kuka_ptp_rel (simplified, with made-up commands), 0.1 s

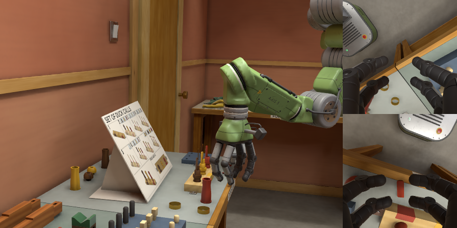R joints -14 -20 26 90 140 119 43, 378 -124 861, 0 0 -100, -35 94 0, 30, tips 19 -26 131, 18 20 131, -18 20 131, -18 -20 131. L joints 45 -20 45 89 115 153 -55, 321 440 982, 0 0 -100, 57 82 0, 36, tips 18 26 146, 18 -26 147, -18 -26 147, -18 26 147. Torso joints 847. Base. Camera 205 1490 1301, 26 -95 -15, -96 -26 3

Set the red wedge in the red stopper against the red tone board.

R: GRIP(25.2)
L: GRIP(35.8)
